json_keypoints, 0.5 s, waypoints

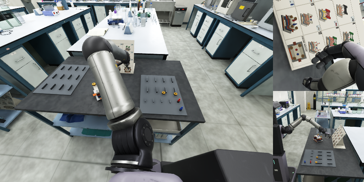R 176 -736 154, -24 -22 -95, 36 -93 13, 27, tips 13 19 104, 20 59 105, 5 59 105, -9 34 55. Base. Head -86 49. Camera 55 -81 605, 5 -66 -75, -100 -7 0
{"arm": {"points": [204.8, -709.7, 267.9, 167.8, -714.4, 151.4, 184.8, -758.3, 157.4], "thumb": [12.7, 19.4, 104.4], "index": [20.3, 59.5, 104.9], "middle": [5.0, 59.5, 104.9], "ring": [-8.6, 34.1, 55.2]}, "base": [0.0, 0.0, 0.000], "head": [-1.499, 0.852]}

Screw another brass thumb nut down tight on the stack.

{"arm": {"points": [33.8, -724.2, 325.5, 37.1, -698.0, 206.0, 24.1, -743.4, 205.1], "thumb": [12.4, 18.8, 104.6], "index": [20.3, 59.3, 104.9], "middle": [5.0, 59.4, 104.9], "ring": [-8.6, 34.0, 55.3]}, "base": [-0.2, 0.2, 0.000], "head": [-1.498, 0.851]}
